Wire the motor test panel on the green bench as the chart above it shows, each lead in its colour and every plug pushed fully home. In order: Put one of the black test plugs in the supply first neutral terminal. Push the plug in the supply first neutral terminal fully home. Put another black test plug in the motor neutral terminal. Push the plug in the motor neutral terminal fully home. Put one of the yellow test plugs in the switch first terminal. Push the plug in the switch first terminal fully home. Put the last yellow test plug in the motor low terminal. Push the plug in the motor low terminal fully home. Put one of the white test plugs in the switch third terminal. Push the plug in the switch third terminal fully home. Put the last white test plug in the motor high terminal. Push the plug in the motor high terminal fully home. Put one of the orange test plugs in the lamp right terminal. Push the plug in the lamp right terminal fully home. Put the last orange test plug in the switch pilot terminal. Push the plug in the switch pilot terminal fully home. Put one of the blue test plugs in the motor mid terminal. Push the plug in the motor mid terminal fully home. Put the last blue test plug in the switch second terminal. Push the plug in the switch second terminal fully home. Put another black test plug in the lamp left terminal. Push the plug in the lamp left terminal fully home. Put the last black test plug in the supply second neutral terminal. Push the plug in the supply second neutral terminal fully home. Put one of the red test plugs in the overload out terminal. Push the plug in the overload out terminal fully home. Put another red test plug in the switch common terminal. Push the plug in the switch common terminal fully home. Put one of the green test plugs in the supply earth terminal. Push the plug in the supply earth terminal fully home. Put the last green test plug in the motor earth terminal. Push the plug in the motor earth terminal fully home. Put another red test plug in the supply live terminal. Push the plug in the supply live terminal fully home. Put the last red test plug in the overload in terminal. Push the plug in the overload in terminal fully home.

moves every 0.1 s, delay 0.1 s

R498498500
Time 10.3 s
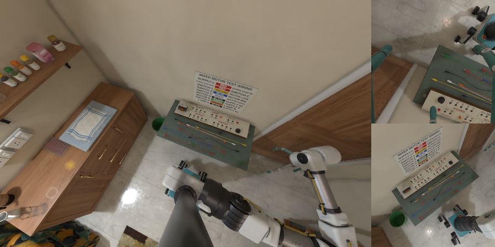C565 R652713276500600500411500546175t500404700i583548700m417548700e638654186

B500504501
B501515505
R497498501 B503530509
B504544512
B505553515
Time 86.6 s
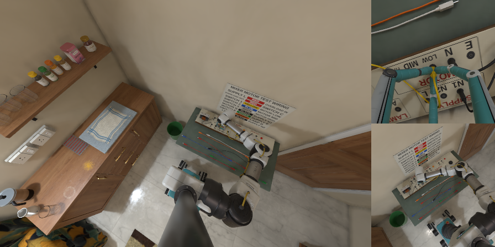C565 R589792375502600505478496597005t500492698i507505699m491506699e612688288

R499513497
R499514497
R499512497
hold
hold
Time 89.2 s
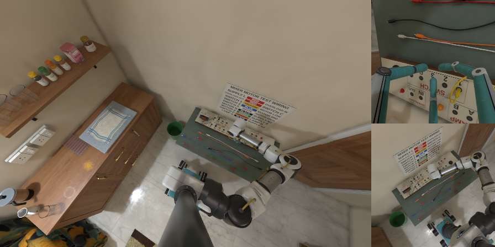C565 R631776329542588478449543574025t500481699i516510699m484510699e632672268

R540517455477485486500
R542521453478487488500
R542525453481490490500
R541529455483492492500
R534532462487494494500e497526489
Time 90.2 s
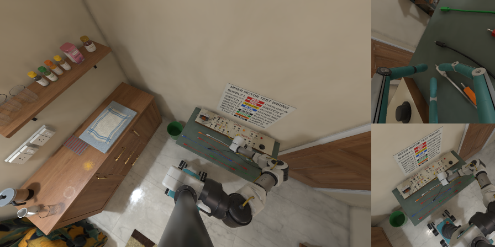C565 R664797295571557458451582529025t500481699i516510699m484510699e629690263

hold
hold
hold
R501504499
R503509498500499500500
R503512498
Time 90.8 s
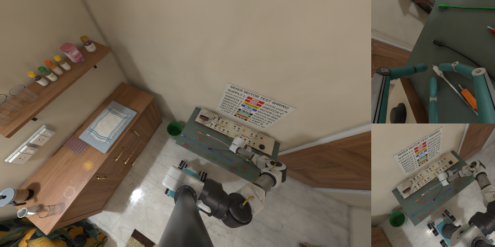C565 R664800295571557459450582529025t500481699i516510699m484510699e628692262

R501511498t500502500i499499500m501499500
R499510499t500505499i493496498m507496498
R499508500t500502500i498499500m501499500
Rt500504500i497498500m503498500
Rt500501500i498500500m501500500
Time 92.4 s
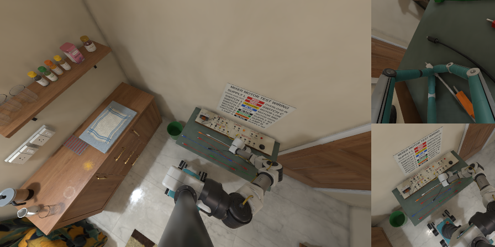C565 R665805295571558460450582528001t500496695i508501697m492501697e626696263

R493475503503500500500
R487469506508502503500
R482465509515503506500
R478462513523505511500e527465464
R477463516530507514500t500508497i476493490
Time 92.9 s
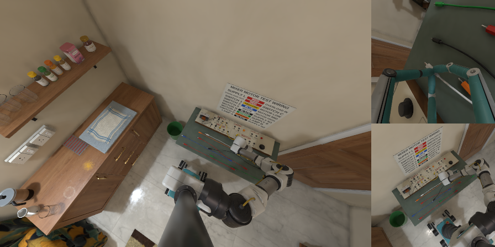C565 R660794297567566466447575539001t500497695i508501697m492501697e632688257

R478466518534509518500m523492490
R480470518536511520500
R484474519536512522500t500509497i477493490
R487477520536513524500
R490481522535513526500
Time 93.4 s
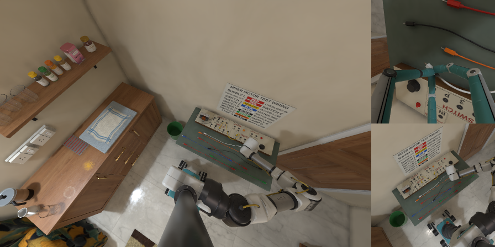C565 R650783308542591500441527576000t500497695i508501697m492502697e643675233

R492484523534513528500
R494488526533513529500e499489455
R497490531531512530500m523491490e499491470
R501496537528511530500
R505501541525510528500
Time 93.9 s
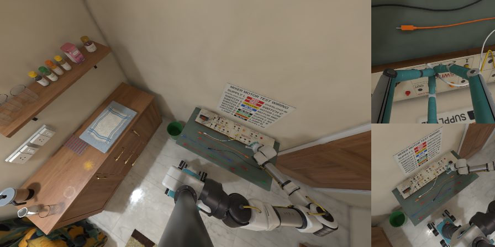C565 R645777324505591542460463584000t500497695i508502697m492502697e643670212

R509509541519508523500
R511515538514506517500
R510519530508503509500
R506520520
R502514509m523490489
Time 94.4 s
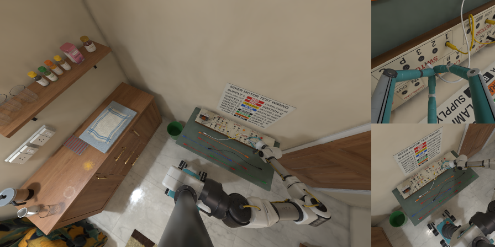C565 R648782341486577562483436575000t500497695i508502697m492502697e643673219

hold
hold
R497499499500501500500
hold
hold
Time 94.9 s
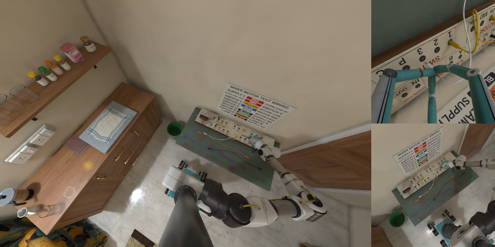C565 R648785343486577563483436575000t500497695i508502697m492502697e643675223

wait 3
Ri478490490m522490490
R496498499
hold
Rt500509496
hold
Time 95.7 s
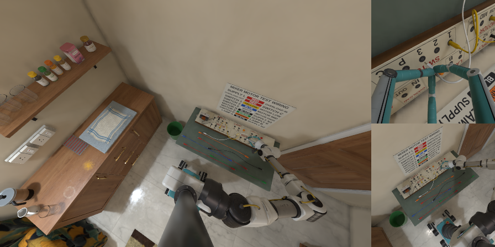C565 R648785342486577563483436575000t500497695i508501697m492502697e643675223

hold
R498503499504500501500
R498507498508500502500
R498508498
R498506498504500501500
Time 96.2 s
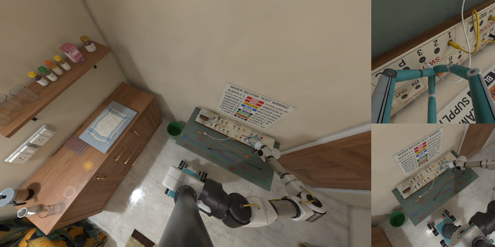C565 R648786342485574566484433572000t500497695i508501697m492502697e643676223

R497504500
R497505499
R497504499
R497505498
R497505498
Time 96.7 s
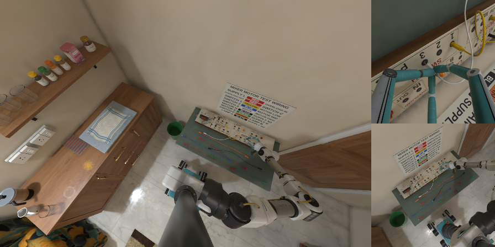C565 R648789342484571568485430570000t500497694i508502697m492502697e642679223

R497506498
hold
hold
hold
R497500499t500506498i480491491m520491491
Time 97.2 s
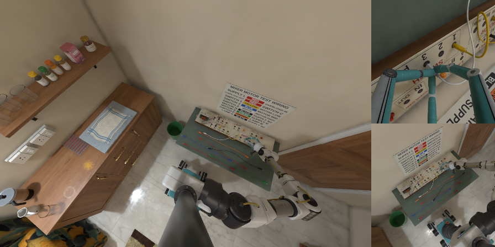C565 R649790342484571569485429569000t500498694i508502697m492502697e642680223

R497499500t500498501i490497496m510497496
Rt500489504i502504501m498504501
Rt500486505i506506502m494506502
Ri507507503m493507503
R497498501499500499500i506505502m494506502
R496496502492500497500i502502501m498501501e503487514
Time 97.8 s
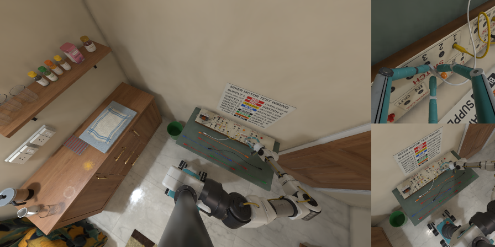C565 R648791342484571568485430570020t500484699i514508700m486508699e642680223

R495494504485500496500i499500500m501499500e504480524
R494492507476500493500i499499500e503479535
R495493508470501491500
R495493509467501490500
R496493510467501489500
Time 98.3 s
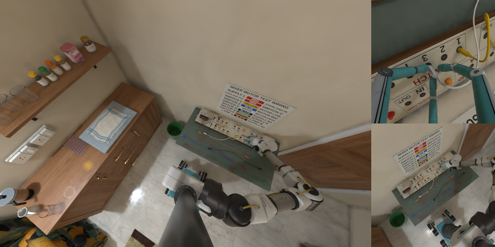C565 R647790343490589544480455587020t500483700i515508700m486508700e642673234

R496494509469501490500
R496494508473501492500t500502500i497498500m502499500
R496496504482501495500t500505500i495497500m505497500
Rt500505500i495497500
R499500498497500499500t500505500i495497500m505497500
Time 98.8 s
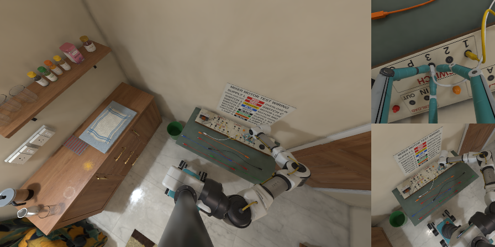C565 R648789343502600506478494597013t500487700i511506700m489506700e637670258

R499501498t500505500i495497500m501499500
R498502499t500501500i495497500
R498502500t500507497i490494495m511494495
R498503500t500515494i481489490m522488490
R499503499t500520491i476486486m528485486
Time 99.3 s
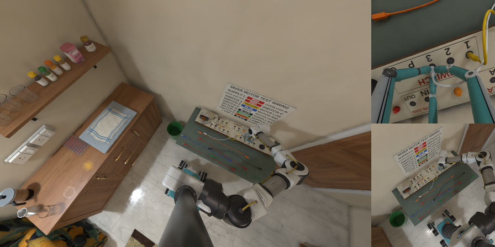C565 R648790343502600505478496597007t500490699i507504700m490505700e636671260

R498504498t500521491i474485486m529484486
R498506497
R498508497i474484486
R498510496m527483486
R498511496499500500500
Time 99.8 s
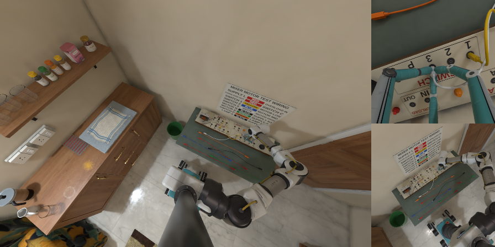C565 R648791344503600506478495597005t500492698i507504699m491506699e636671261

R498513496
R499514496
R498512496
R498512496
R498512496
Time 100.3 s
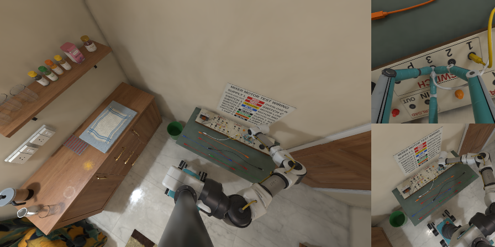C565 R649793344503600506478495597005t500492698i506504698m491506699e637673262

hold
hold
R498505498t500511496i485491494m516491494e498500504
R497500499t500501500i498499500m502499500
R497499500t500499500i501500500m499500500
R497498500t500498500i501500500m499500500
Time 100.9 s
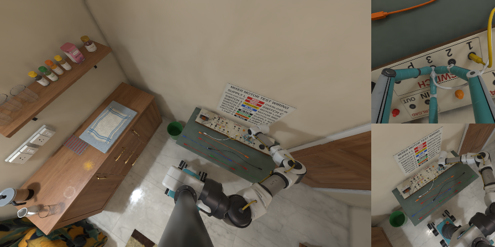C565 R648793343503600505478496597007t500491698i507505699m490506699e636672262

R495491499t500498500i502501500m499501500
R492481499t500498500i502501500m499501500
R481470499t500493500i507504500m495503499
R469463498500501500500t500493501m495503499
R453463498501506502500t500495501i506503501m496502500e507481489
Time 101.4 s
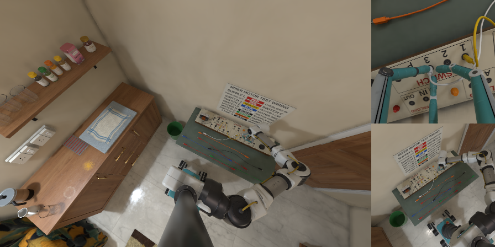C565 R643787343503600505478496597018t500484698i512508699m486509699e636669260

R442468497502512505500t500498501e506485490
R438476496503520509500e505491489
R439482496504527513500m501499500e506496484
R444487496504532516500
R448492495503534518500
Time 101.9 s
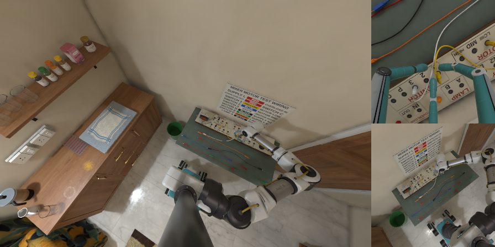C565 R619775342494599510505490599026t500481699i516510700m483510699e640663254

R454495496501536520500
R458497496500537521500
R461499496498537522500
R462500496496537523500e502512485
R464501497495537524500e502510485
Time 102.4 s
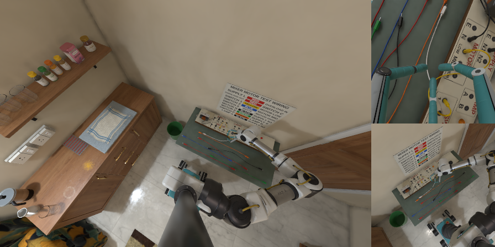C565 R598773341472594520559500581025t500481699i516510700m483510699e642666247

R464503497493536525500
R464504497492535526500
R464505497490534526500
R462507497488532527500
R460509498487531527500
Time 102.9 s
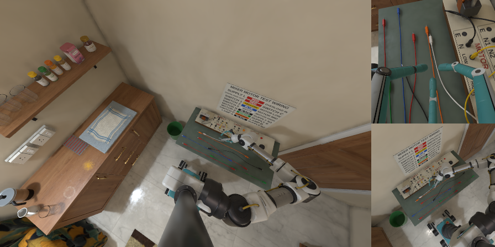C565 R581774341451582530585537536025t500481699i516510700m483510699e642672242

R458512499486529527500e495520500
R455515500486527527500e494520503
R452520502485524526500
R450527506486522525500
R457536516487518521500
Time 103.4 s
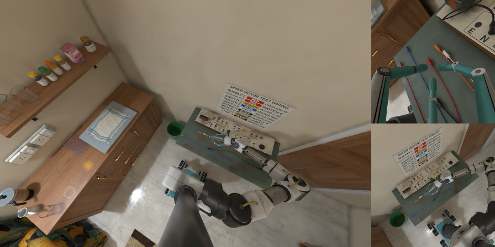C565 R561780342435566538568573490025t500481699i516510700m483510699e639681243

R468543526490514516500
R486541535494508510500
R501534539
R510522536
R511514528
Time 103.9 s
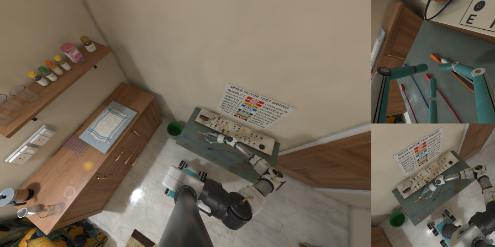C565 R552797355429557541549582471025t500481699i516510700m483510699e628701253

R508506517
hold
hold
hold
hold
hold
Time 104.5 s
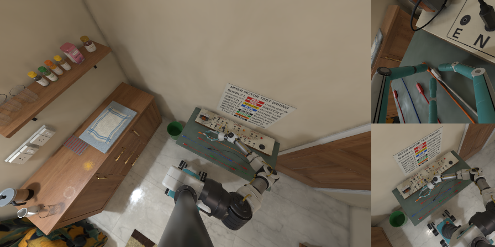C565 R555799361429557541550582471025t500481699i516510700m483510699e623706257

R499499500
R500500500
hold
R500499500
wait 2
R493504497500499500500
R489509495500498500500
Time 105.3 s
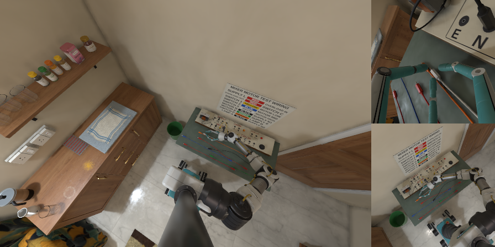C565 R555800362429557541550582471025t500481699i516510700m483510699e623706257

R489512495
R493512497t500502500i499499500m502499500
R496510499t500505499i493496498m507496498
R498508500t500501500i498499500m502499500
Rt500504500i496498500m503498500
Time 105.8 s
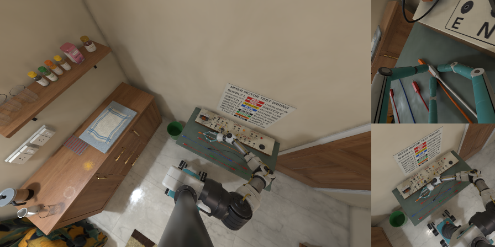C565 R552805360428557540550582472017t500484699i513507699m487507698e620709258

R499502499t500501500i499500500m501500500
Rt500509497i489495496m511495496
Rt500517494i479489491m522490492
Rt500520492i474487488m526488489
Rm525490490
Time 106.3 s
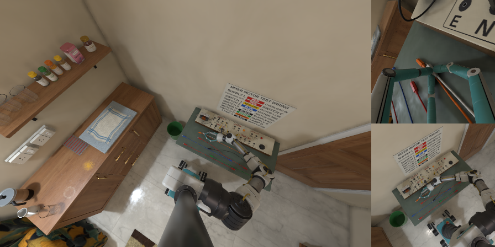C565 R552806360428557540550582472002t500494696i508500697m491500697e619710258

Rt500509497i481493493m519494493
Rt500510497i479492492m521492492
Rt500512496i476491490m523491490
Rt500513495i475490489m525490489
R499495500t500514495e503495502
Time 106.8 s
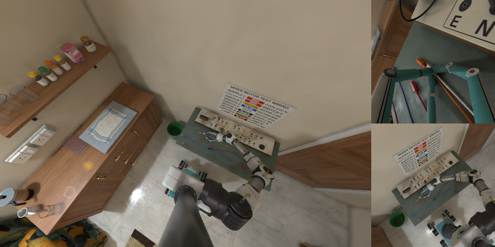C565 R553806360428557540550582472001t500496696i508500697m491500697e619710258

R499491500
R498486500
R498484499
R499482499
R498483499
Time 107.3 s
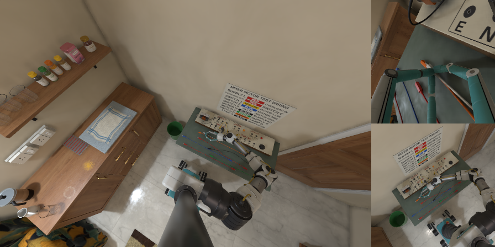C565 R553801360429557540550582472000t500497696i508502698m491501698e622707258

R499488499
hold
hold
hold
Rt500513494i473487487m527488487
R498497499t500514494i472487486m528487486
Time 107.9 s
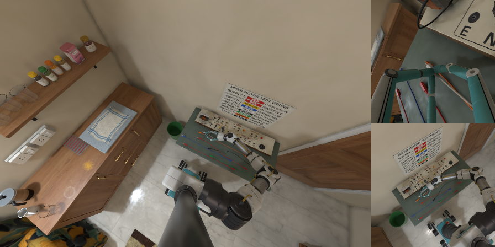C565 R553798360429557540550582472000t500497696i508502698m491501698e624704257

R497491495
R497483489500499498500
R500474483501498492500
R504468479502497486500
R508468479503497482500
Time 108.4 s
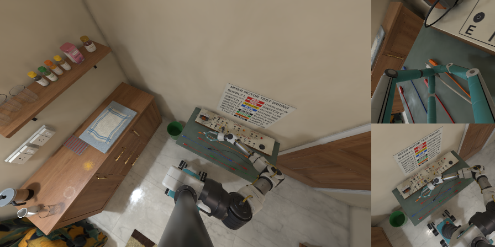C565 R552794357430559540553580473000t500497695i508502698m491501698e628699256

R512471481503496481500e521442503
R513474483503495480500e516462492
R518475485504493474500e512483481
R522477487504492468500e508497479
R526478493504490463500e503499491
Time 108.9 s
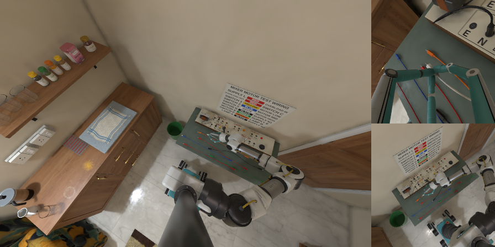C565 R560783348448577538577561481000t500497695i508502698m491501698e637679253

R527482498502489460500
R527485502500488459500
R527488505498487459500
R527491507496487459500e485497538
R527493509494487460500
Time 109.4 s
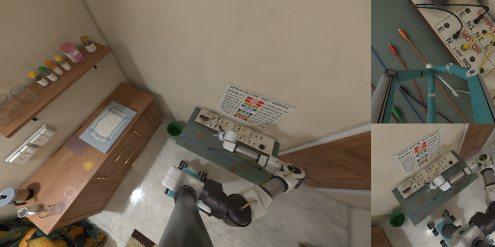C565 R575777347494593535600507498000t500497695i508502698m492501698e636677258

R529497512492487461500
R532499516491488462500
R535504521490489465500e470495546
R535508525491491469500e470503539
R533512527492493476500e475516525
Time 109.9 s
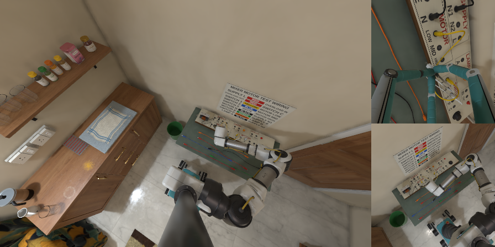C565 R593775353541587528586453520000t500497695i508502698m492501698e625675278

R528518526494496484500e479521516
R521521520497498491500e484517511
R514521514e489513507
R506514507
hold
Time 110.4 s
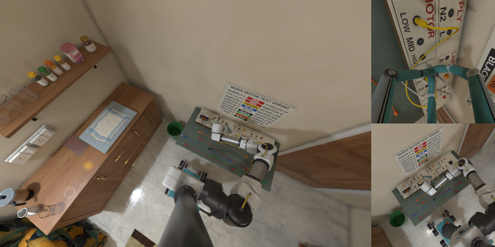C565 R606783363559577525571436530000t500497695i508502698m491501698e616681286

hold
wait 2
R499499500
R499500500500500499500
R500501500500500498500
R501502499500500497500
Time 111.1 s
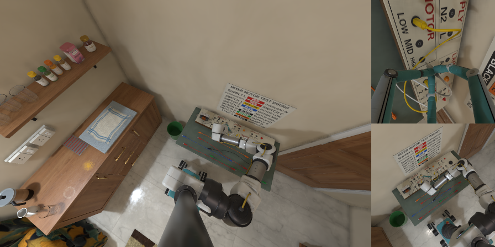C565 R607784364559576525570435529000t500497695i508502698m491501698e616682286

R502502499500500496500
R502502499500500496500
R501503500
R499505500
R499506499
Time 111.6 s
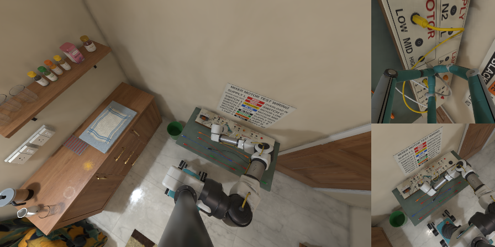C565 R608786363563574525567432530000t500497695i508502698m491501698e614684287

R498505499
R499503500
R499502500
R499502500
hold
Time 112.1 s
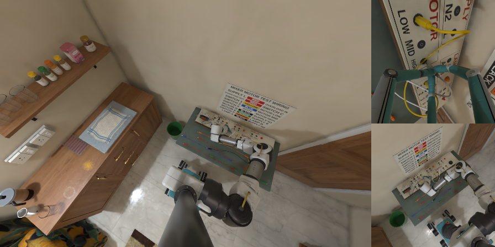C565 R608788363563573525567432530000t500497695i508502698m491501698e613686287

R498502499
hold
R499499500
hold
hold
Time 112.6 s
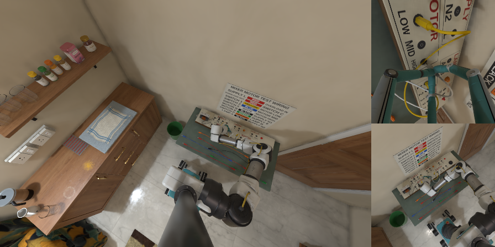C565 R609788364563573525567432530000t500498695i508502698m492502698e613686287

hold
R498499499
hold
R498499499
R495499499
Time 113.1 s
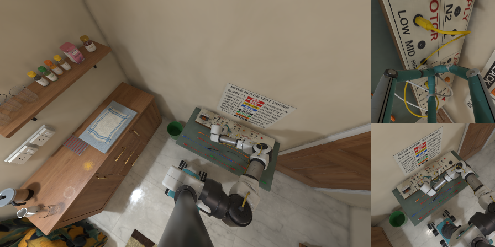C565 R608788364563573525567432530000t500498695i508502698m491502698e613686287

R491499499
R487499499
R486499498
R486499498
R487499498
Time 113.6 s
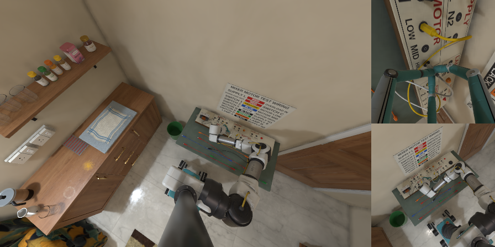C565 R604788363563573525567432530000t500498695i508502698m491502698e612687288

R489499499
R491498499
hold
hold
R504497500
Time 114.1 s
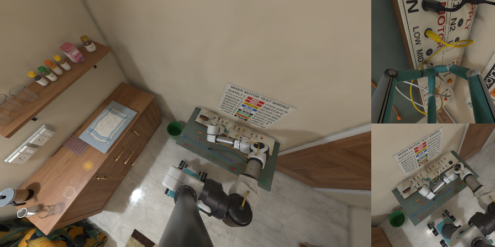C565 R601788363563573525567432530000t500498695i508502698m491502698e610688289

R511495501
R516495501e509493495
R516496501e508492496
R511497500
R505498500
